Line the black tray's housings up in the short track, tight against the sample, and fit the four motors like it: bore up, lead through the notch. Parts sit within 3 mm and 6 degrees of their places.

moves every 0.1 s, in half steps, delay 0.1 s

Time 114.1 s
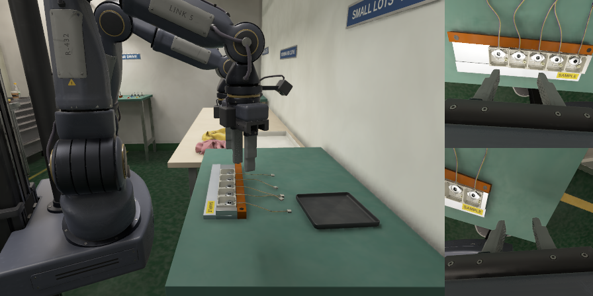C517 R509551379500600500540500408042e438459376 L503561450500600500498500400060e432471437

hold
hold
hold
hold
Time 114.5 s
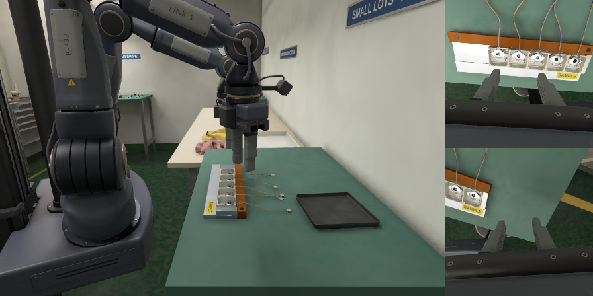C517 R509551379500600500540500408042e438459376 L503561450500600500498500400060e432471437

done
